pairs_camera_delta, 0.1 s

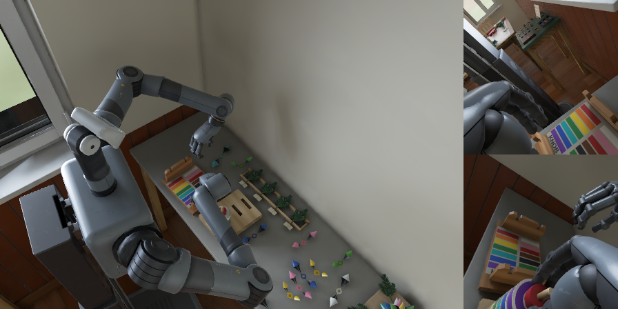R -90 154 1516, 1 63 78, -30 -74 60, 24, tips 15 26 123, 25 66 124, 6 67 125, -14 61 121. L -116 -28 1607, 1 62 78, 78 -49 38, 44, tips 16 -17 123, 26 -77 124, 6 -77 125, -15 -77 121. Camera 1479, -1 -62 -78

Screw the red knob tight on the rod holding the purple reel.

R: position x=+0 y=+3 z=+4 rotation rx=+0.2 ry=+15.7 rz=+19.4 grip=-15 thumb thumb_x=+4 thumb_y=+24 thumb_z=-7 index index_x=-1 index_y=-14 index_z=-4 middle middle_x=+0 middle_y=-9 middle_z=-3 ring ring_x=+0 ring_y=+0 ring_z=+0 | L: position x=+0 y=+0 z=+1 thumb thumb_x=+0 thumb_y=+0 thumb_z=+0 index index_x=+0 index_y=+0 index_z=+0 middle middle_x=+0 middle_y=+0 middle_z=+0 ring ring_x=+0 ring_y=+0 ring_z=+0
